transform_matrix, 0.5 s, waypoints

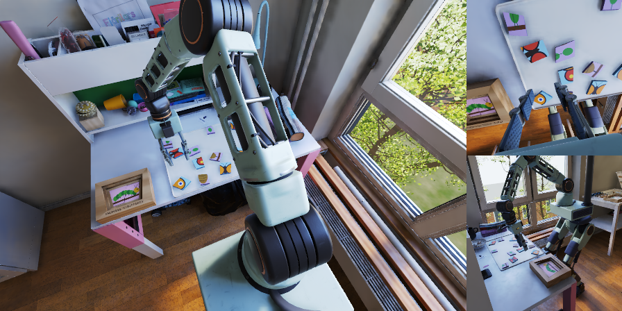R 479 139 80, -25 -1 -97, 6 -100 -1, 53. Base. Head -22 55. Camera -13 108 728, 53 -21 -82, -37 -93 0
matrix: 0.965 0.064 -0.254 0.479 0.064 -0.998 -0.011 0.139 -0.254 -0.006 -0.967 0.080; gripper: 0.053
base: 0.000 0.000 0.000
head: -0.383 0.960

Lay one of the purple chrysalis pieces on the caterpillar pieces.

matrix: 0.996 -0.007 -0.093 0.522 -0.008 -1.000 -0.003 -0.060 -0.093 0.004 -0.996 0.080
